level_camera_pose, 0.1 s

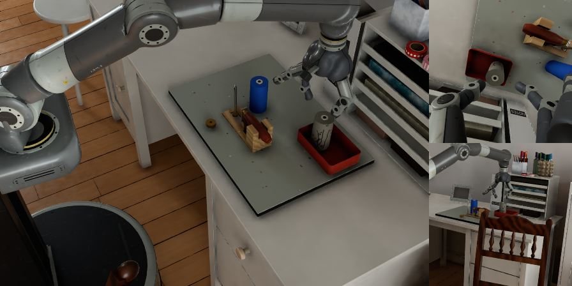R 252 884 957, 1 100 0, -68 0 73, 62, tips 0 -44 176, 30 124 158, 0 41 178, -30 123 158. Base. Camera 1051, -1 73 68, 100 2 0
R563721489501600500432500573062t500500500i500500500m500500500r500500500 B500500500

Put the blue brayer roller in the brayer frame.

R556720496500600500426500568062m500501500r500502498
